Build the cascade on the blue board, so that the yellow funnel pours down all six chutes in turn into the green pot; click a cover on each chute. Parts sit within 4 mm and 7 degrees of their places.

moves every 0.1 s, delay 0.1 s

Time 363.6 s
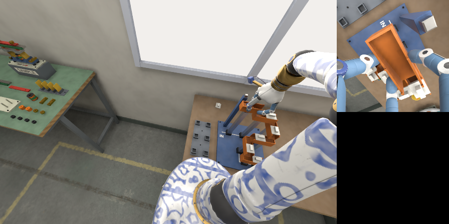C556 R599626344493600505596505529043t500472645i529516647m476511645e570534273

R500506500
R500506500
R500505500
hold
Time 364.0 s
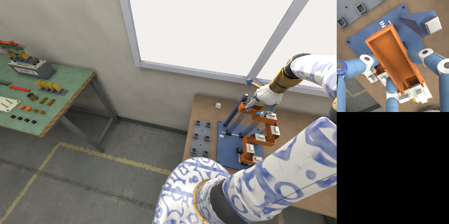C556 R599629344493600505596505529042t500472645i529515647m476512645e570535274

hold
Rt500503499i491494497m505501499
Rt500501500i497498499m502500500
Rt500499500i501500500m499500500
Rt500498500i501501500m499501500
Rt500498500i501501500m498501500
Rt500497500i501501500m498502500
Rt500494501i504503500m494505501
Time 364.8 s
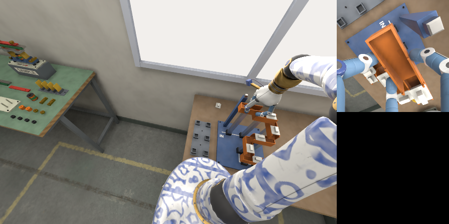C556 R599630344493600505596505529047t500470645i532517647m475512645e570535274

Rt500491501i505504500m491507501
Rt500492501i503503500
Rm495504501
hold
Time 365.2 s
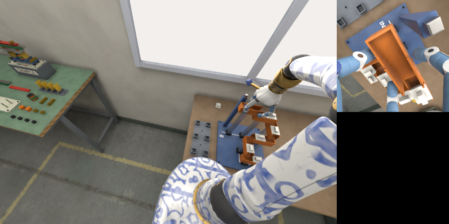C556 R599630344493600505596505529063t500461647i536520647m467518646e570535274

Rt500499500m498502501
R500498500
R500487500
R500475500500499500500
R499467501500493499500
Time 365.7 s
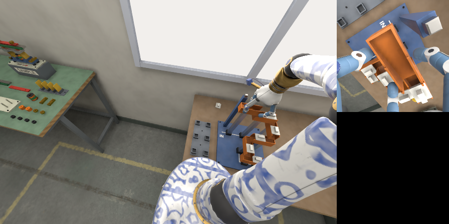C556 R599628344494600505596505529066t500459647i536520647m465520647e570535273

R498464503500487499500
R495465506500484499500
R493468510500484499500
R489475516500484499500
